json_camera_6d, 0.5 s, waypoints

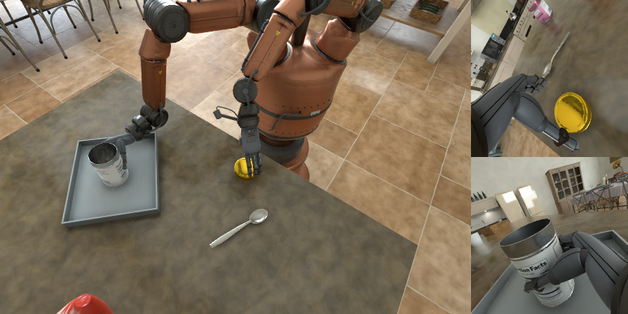R -384 25 797, -5 95 -32, -99 -8 -8, 70, tips 14 -7 104, 17 76 106, 3 76 106, -11 75 102. L 34 8 829, -4 58 81, -26 -79 55, 81, tips 13 24 96, 18 -97 100, 3 -97 101, -11 -95 98. Camera 744, 4 -58 -81
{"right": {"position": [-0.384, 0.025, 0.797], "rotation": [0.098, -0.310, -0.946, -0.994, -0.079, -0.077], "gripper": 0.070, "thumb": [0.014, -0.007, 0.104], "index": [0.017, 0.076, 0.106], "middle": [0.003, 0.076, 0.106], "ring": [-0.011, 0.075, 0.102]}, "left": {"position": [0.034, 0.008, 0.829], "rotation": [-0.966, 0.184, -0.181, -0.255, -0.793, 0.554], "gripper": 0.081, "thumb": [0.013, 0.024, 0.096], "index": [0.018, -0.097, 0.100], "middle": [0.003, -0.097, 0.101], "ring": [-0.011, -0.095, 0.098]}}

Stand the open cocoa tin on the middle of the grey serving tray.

{"right": {"position": [-0.384, 0.029, 0.804], "rotation": [0.095, -0.305, -0.948, -0.994, -0.078, -0.075], "gripper": 0.055, "thumb": [0.011, 0.045, 0.099], "index": [0.017, 0.043, 0.100], "middle": [0.004, 0.056, 0.102], "ring": [-0.010, 0.067, 0.102]}, "left": {"position": [0.035, -0.004, 0.811], "rotation": [-0.966, 0.187, -0.179, -0.256, -0.794, 0.551], "gripper": 0.081, "thumb": [0.013, 0.019, 0.099], "index": [0.018, -0.098, 0.099], "middle": [0.003, -0.097, 0.100], "ring": [-0.010, -0.098, 0.097]}}
